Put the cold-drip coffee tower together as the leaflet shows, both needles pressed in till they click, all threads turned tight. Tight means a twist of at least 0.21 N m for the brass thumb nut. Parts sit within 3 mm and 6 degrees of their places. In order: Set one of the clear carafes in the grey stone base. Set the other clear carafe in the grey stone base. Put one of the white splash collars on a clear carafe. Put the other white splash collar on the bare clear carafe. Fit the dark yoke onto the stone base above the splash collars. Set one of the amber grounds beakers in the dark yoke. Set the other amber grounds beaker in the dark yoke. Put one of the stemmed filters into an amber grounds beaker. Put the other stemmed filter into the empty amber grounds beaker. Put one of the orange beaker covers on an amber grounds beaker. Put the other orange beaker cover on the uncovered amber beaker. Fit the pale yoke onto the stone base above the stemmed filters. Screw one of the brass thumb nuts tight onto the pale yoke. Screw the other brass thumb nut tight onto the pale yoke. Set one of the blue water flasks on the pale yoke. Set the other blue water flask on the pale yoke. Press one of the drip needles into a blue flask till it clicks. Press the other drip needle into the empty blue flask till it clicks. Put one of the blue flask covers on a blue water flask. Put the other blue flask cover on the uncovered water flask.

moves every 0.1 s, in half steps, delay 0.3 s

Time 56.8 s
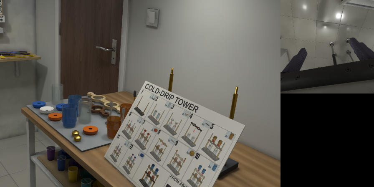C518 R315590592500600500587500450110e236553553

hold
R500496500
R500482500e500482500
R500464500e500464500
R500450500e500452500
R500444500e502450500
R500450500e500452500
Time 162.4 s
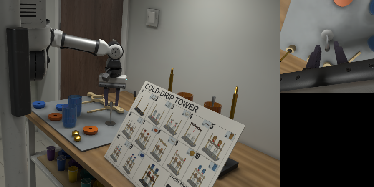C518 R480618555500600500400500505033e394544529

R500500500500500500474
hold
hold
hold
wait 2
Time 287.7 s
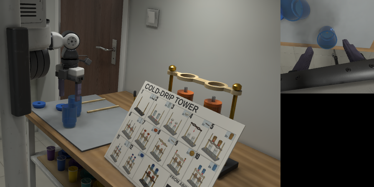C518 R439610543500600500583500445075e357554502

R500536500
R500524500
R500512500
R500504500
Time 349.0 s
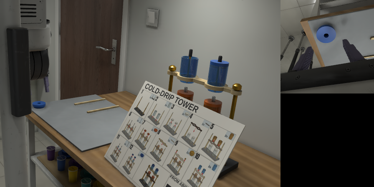C518 R394624591518597481574500567076e369558513

R502518500
R502536500
R504550501
R502552500
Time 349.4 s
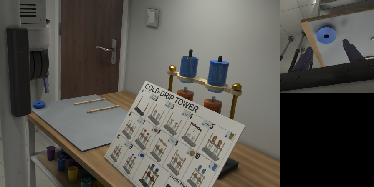C518 R394624591518597481574500567076e368558513

R502544500500500502500
R500532500
hold
R500504500
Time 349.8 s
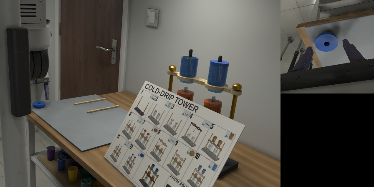C518 R394634591518597481574500567076e370562513

R500500500
R500500500500500500476
hold
hold
hold
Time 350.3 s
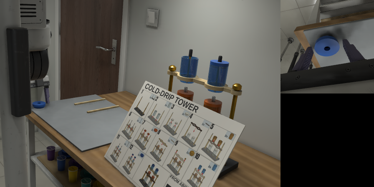C518 R394637591517597481574500567076e371564514

hold
hold
hold
R500500500500500500490
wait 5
R500482500
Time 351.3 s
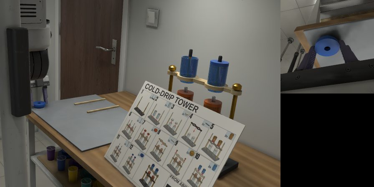C518 R394637591517597481574501567058e371564514

R502464498
R513442492
R528430486
R548424477
R565424467
R581430459
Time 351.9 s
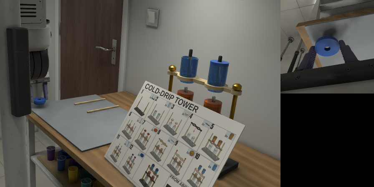C518 R395630591517597481574500567058e369561513

R585436456
R591440457
R592444455
R593444455
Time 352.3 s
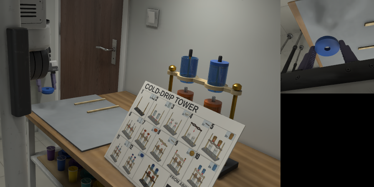C518 R408615584516597481574500567058e365554510

R592444455
R592444455
R592446455
R592446455
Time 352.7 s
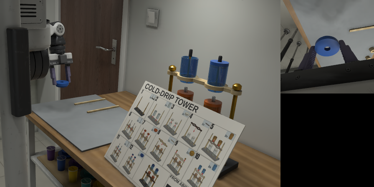C518 R426603575517597481574500567058e365548510

R593444455
R592444455
R592444455
R592444455
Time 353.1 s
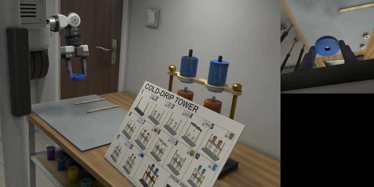C518 R445592565517597481574500567058e369542513

R592446455
R592446455
R592446455
R592444455
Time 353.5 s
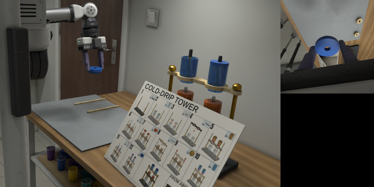C518 R464580556517597481574500567058e377536519

R591444457
R591444457
R592444455e575458515
R592444455e579458512
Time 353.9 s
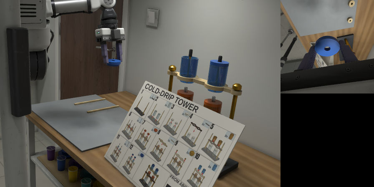C518 R483569546517597481574500567058e389528524

R592444455e580456506
R592446455
R592444455
R591444457e596492506
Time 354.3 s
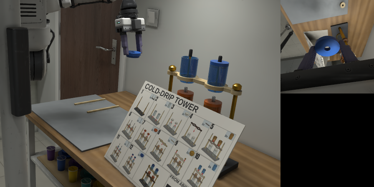C518 R501557537517597481574500567058e405520527

R591444457e599496502
R592450455
R592452453500502500500
R587462456
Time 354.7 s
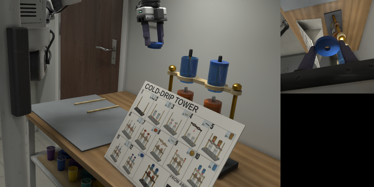C518 R520545527517597481574500567058e423514527

R580476461500500498500
R561498472
R541514480
R522526489
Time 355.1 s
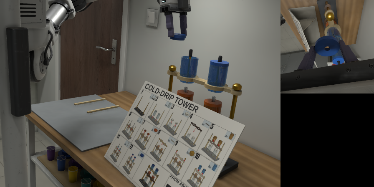C518 R539535518516597481575501567058e444510524

R511532496
R502522500
R500508500
hold
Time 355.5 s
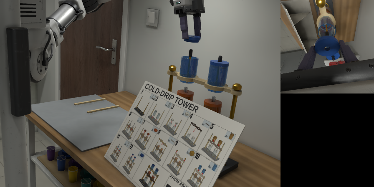C518 R549537513517597481574500567058e452510522

hold
R500508502
R500516502
R500520502
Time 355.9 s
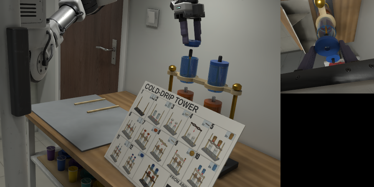C518 R549540513517597481574500567058e452512523

R500520502
R502526500
R502532500
R500534500
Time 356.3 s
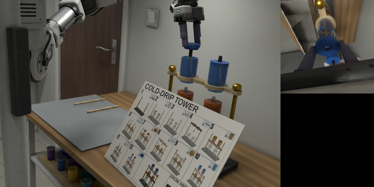C518 R549543513517597481574500567058e452513524

R498530500
R500522500
R500516500
hold
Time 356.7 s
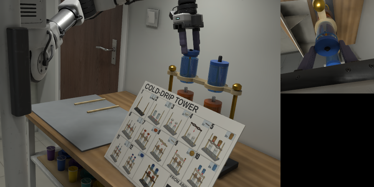C518 R549550513517597481574500567058e451515525

R500504500
hold
hold
R500502500500500500517
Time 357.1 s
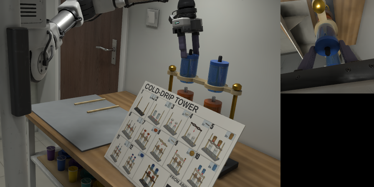C518 R549552513517597481574500567058e450517526

hold
hold
hold
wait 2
R500490500
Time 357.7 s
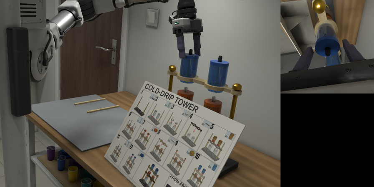C518 R549553513517597481574500567075e450517526

R500476500
R498458498
R497446495
R487444480
R468456459e484494502
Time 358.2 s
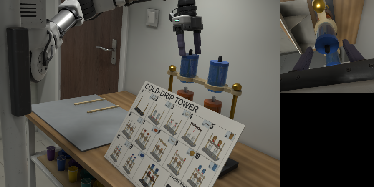C518 R549550513517597481574500567075e450516525

R453474436e466502509
R442496425
R441510421
R441518423e463518515
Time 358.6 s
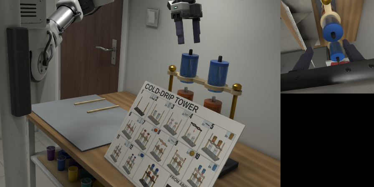C518 R545539507517597481574500567075e449512524

R452516438e479530517
R468514459e488524512
R481508475
hold
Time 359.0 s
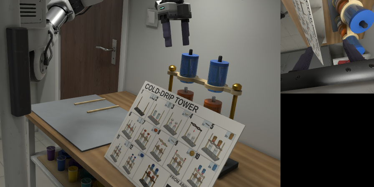C518 R533541492518597482574499567075e440513526

hold
R500502500
hold
hold
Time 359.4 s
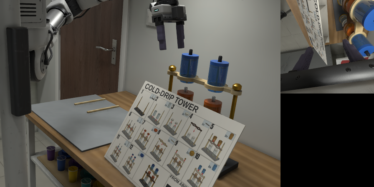C518 R529542487518597481574499567075e438516528

hold
hold
hold
hold
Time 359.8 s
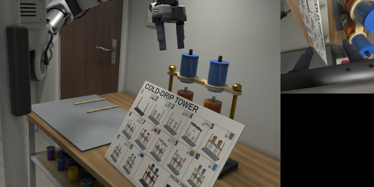C518 R529543487518597481574500567075e438516528

hold
hold
hold
hold
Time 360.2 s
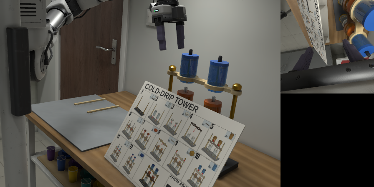C518 R529543487518597481574500567075e438516528

hold
hold
hold
hold
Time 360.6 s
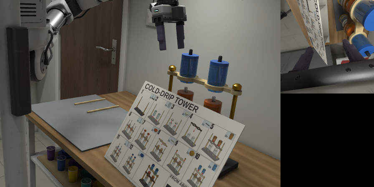C518 R529543487518597481574500567075e438516528

done
